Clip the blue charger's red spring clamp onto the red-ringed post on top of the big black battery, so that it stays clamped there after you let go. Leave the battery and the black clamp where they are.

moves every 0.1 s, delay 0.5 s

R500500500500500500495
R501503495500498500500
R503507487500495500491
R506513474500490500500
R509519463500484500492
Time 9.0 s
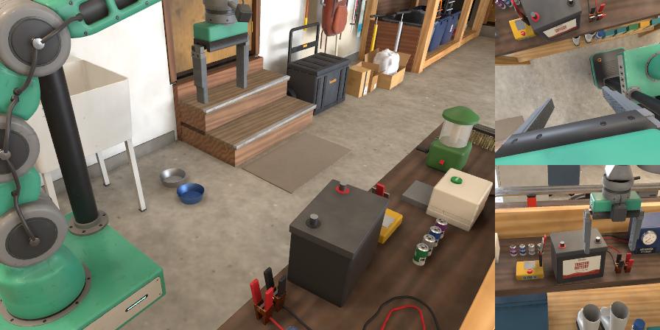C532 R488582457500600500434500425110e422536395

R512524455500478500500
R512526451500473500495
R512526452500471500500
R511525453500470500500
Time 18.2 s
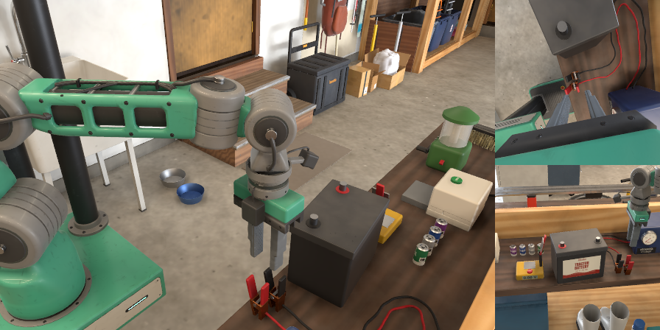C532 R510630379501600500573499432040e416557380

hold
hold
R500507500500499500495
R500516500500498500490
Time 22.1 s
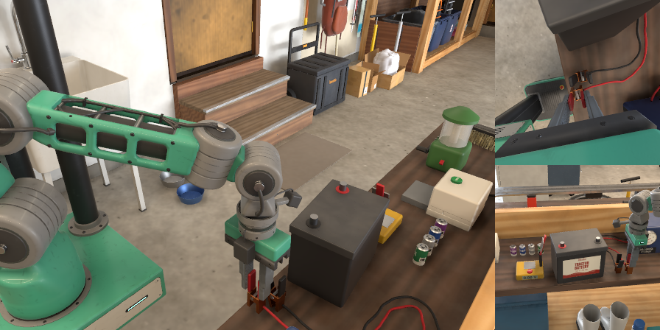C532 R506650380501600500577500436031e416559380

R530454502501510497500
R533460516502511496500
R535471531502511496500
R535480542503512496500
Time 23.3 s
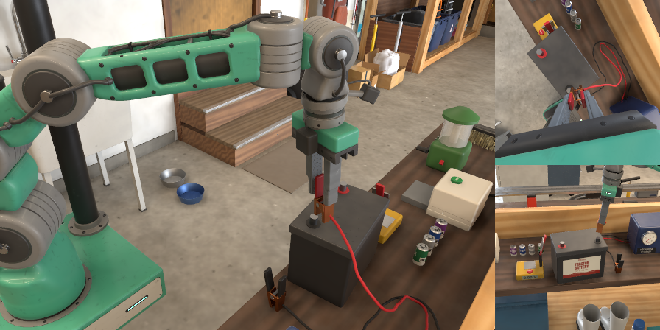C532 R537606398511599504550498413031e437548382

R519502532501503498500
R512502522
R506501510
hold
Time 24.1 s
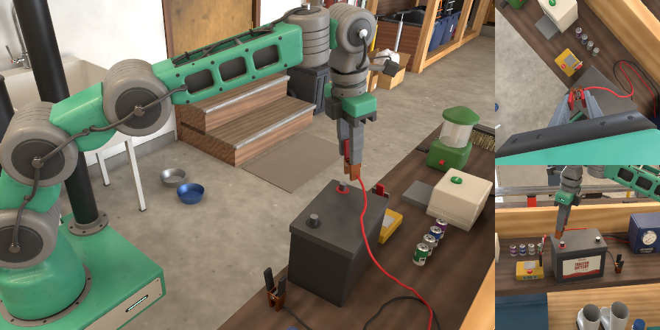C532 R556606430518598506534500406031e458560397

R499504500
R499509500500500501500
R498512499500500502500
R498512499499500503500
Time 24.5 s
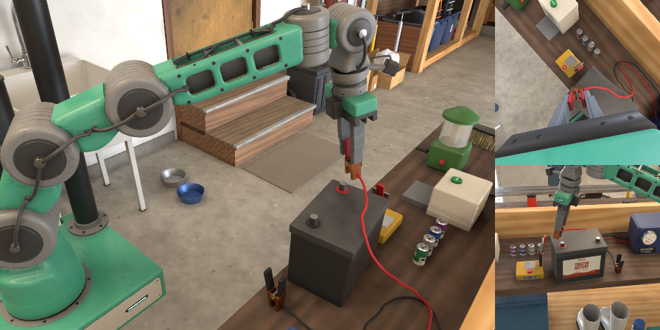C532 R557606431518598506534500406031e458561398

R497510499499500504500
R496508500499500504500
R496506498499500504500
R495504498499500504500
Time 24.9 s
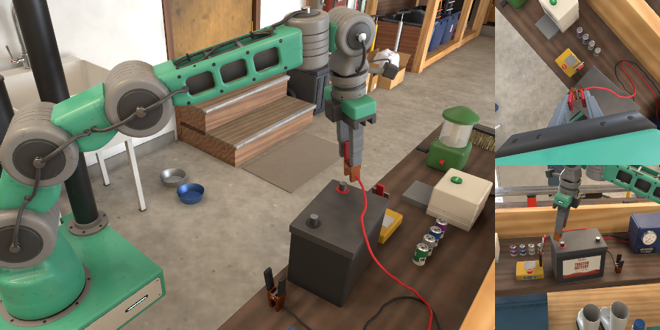C532 R556609431517598506534500406031e458561398

R494503498e502494497
R494503499500500502500
R496502499500500501500
R497501499500500501500
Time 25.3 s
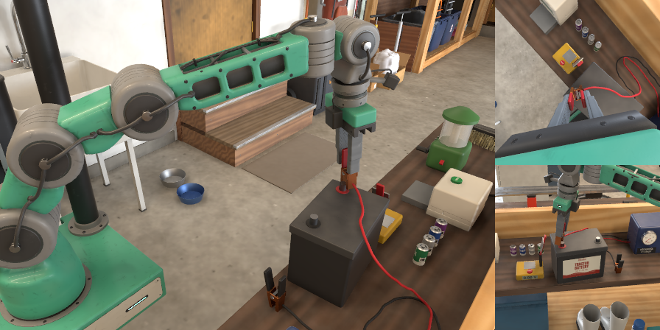C532 R555613430512599504534500406031e460562398

hold
R499500500
hold
hold
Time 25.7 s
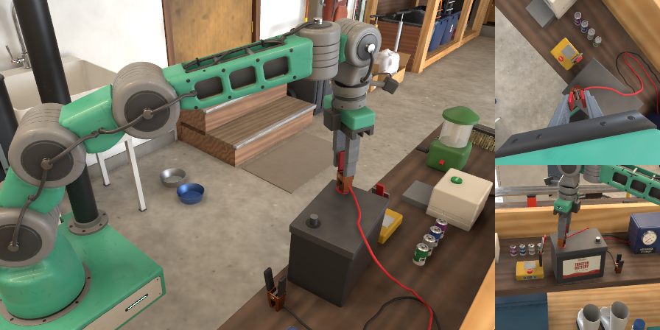C532 R553614430509600503533500406031e461561397

hold
hold
hold
hold
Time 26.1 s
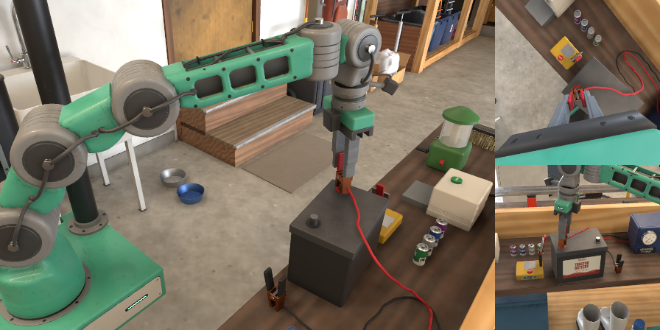C532 R553614429508600503533500406031e461560397

hold
R499500500500500500534
hold
hold
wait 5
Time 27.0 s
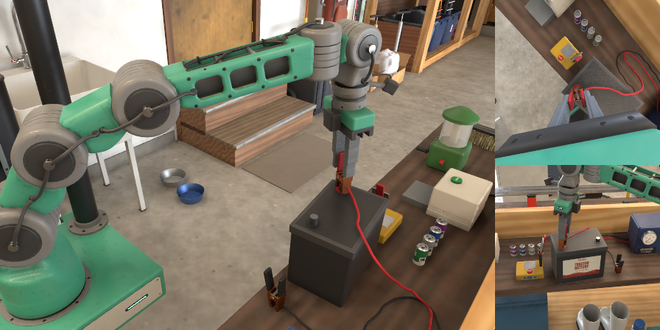C532 R553614430508600503533500406031e461560397

R500499500
hold
R499498499
R496492498
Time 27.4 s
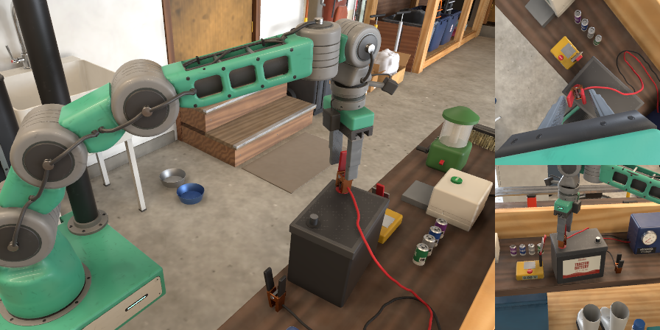C532 R553614430508600503533500406058e461560397

R492484497
R487476496
R485472495
R486475495
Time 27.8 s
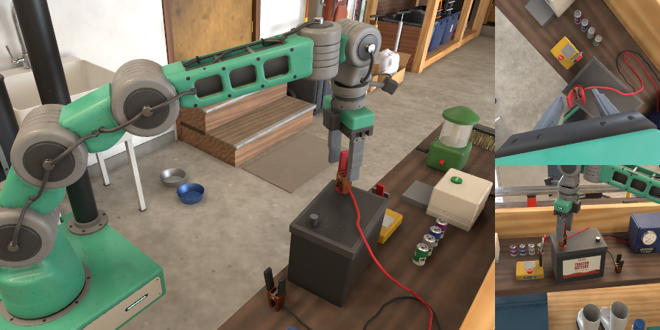C532 R553614430508600503533500406065e461560397

R487480496
R489483496
R489482496
R486480495e486486504
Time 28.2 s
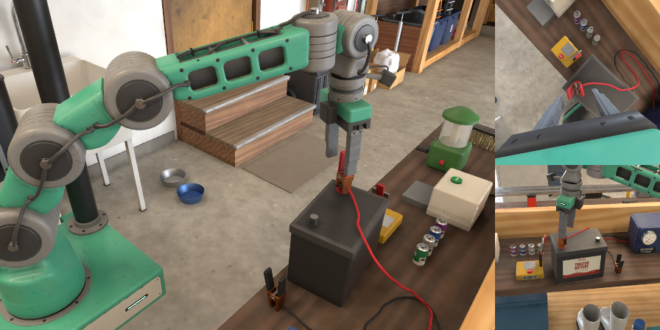C532 R550608429508600503533500406065e458556396

R482477495
R483479495
R487486495
R494494497
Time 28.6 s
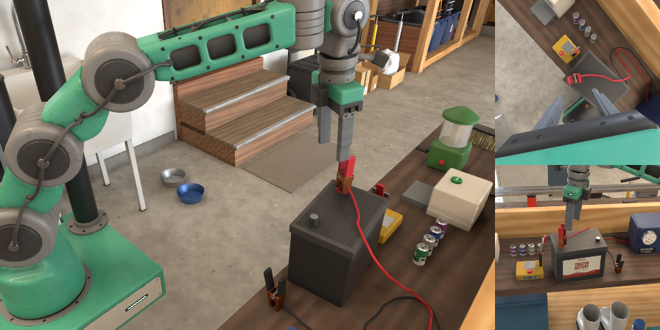C532 R545599427509600503533500406065e453548395

R497497499
hold
hold
hold
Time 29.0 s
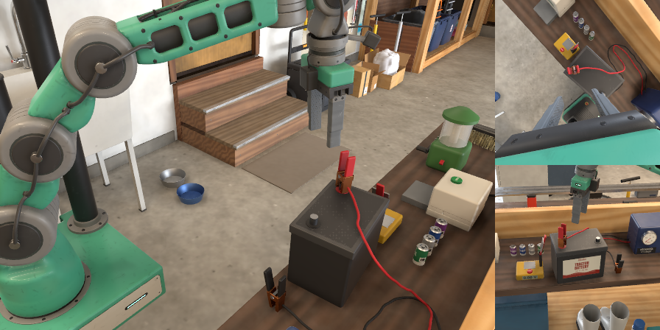C532 R539591425509600503534500406065e447543395

hold
hold
hold
hold
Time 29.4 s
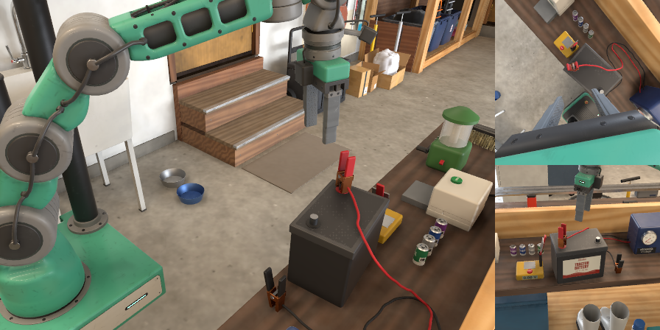C532 R537589424508600503534500406065e445542394

hold
R500500500
hold
hold
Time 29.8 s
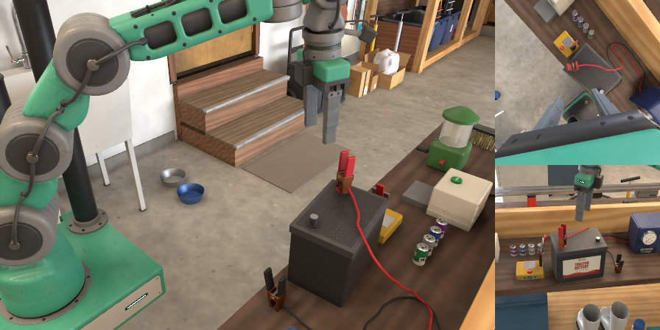C532 R537589424508600503533500406065e445542394

hold
hold
hold
hold
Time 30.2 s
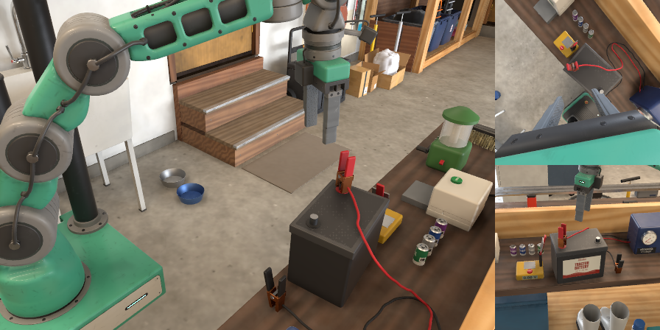C532 R537589424508600503533500406065e445542394

done
